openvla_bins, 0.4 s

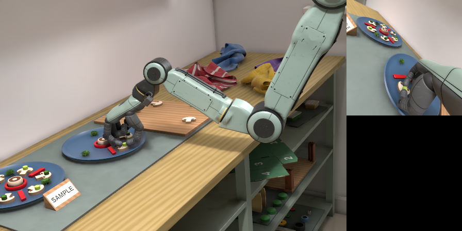R -151 94 1556, 8 93 35, -98 1 20, 3, tips 22 38 129, 25 68 131, 8 53 80, -14 50 71. Base. Camera 627, -10 -93 -34

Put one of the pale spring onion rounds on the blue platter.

128 118 125 128 128 128 26 128 123 128 127 135 128 128 128 129 128 128 129 128 128 128
